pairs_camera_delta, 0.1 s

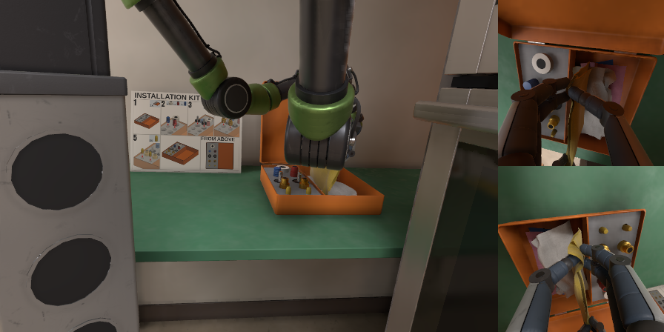R 240 -8 819, -22 94 25, -97 -18 -16, 0, tips 0 -8 146, 12 6 147, -12 5 148. L 234 -60 998, -23 91 33, 97 18 18, 0, tips 0 -9 140, 12 -24 145, -12 -23 145. Base. Camera 343, 5 -96 -27

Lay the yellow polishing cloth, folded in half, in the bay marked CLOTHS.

R: position x=-6 y=+23 z=+6 rotation rx=+0.2 ry=-0.5 rz=+1.7 grip=+1 thumb thumb_x=+0 thumb_y=+18 thumb_z=-9 index index_x=+0 index_y=-14 index_z=-7 middle middle_x=+0 middle_y=-15 middle_z=-7 | L: position x=-7 y=+21 z=+6 rotation rx=-0.2 ry=-0.5 rz=+1.8 thumb thumb_x=+0 thumb_y=-3 thumb_z=-2 index index_x=+0 index_y=+5 index_z=-2 middle middle_x=+0 middle_y=+5 middle_z=-2 | base forward=+0 left=+0 turn_left=+0.0
